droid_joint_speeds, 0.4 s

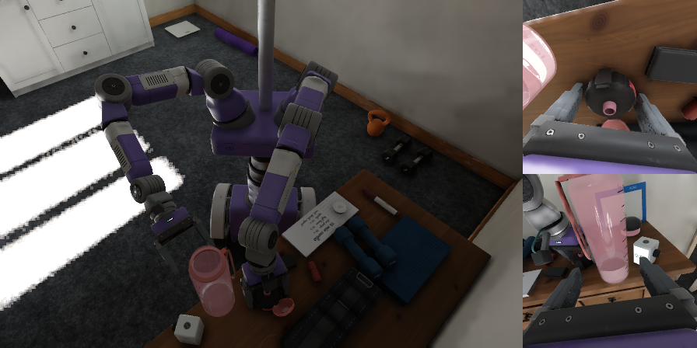R joints -126 -60 -126 101 66 9 32, 614 -147 947, 70 65 -31, 68 -73 0, 94. L joints -17 76 -10 43 -23 57 50, 666 43 858, 23 11 -97, -42 91 0, 87. Torso joints 202. Camera 960 47 1691, -65 -4 -76, -6 100 0

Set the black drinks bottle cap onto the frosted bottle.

[0.00, 0.00, 0.00, 0.00, 0.00, 0.00, 0.00, 0.00, 0.00, 0.00, 0.00, 0.00, 0.00, 0.00, 0.00, 0.47, 0.000]
